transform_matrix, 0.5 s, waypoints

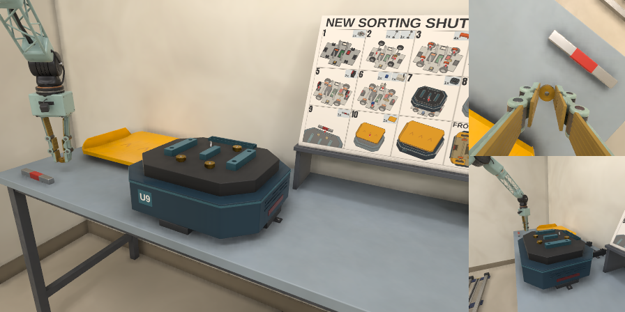R 784 611 69, 1 0 -100, -46 89 0, 28. Base. Camera 52 -495 510, 84 42 -34, 46 -89 3
matrix: -0.887 -0.462 0.011 0.784 -0.462 0.887 0.002 0.611 -0.011 -0.004 -1.000 0.069; gripper: 0.028
base: 0.000 0.000 0.000

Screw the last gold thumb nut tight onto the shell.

matrix: -0.510 -0.860 -0.001 0.816 -0.860 0.510 0.000 0.505 0.001 0.001 -1.000 0.149; gripper: 0.016
